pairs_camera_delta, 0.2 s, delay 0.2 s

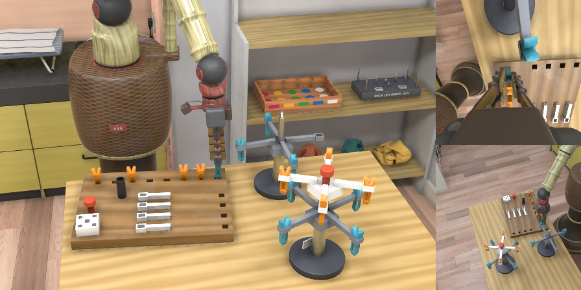R 0 33 1718, 6 84 54, 6 53 -84, 13. Camera 1059, 0 -84 -54

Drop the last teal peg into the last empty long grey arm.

position x=+0 y=-65 z=-42 rotation rx=+0.1 ry=+0.0 rz=+0.1 grip=-4
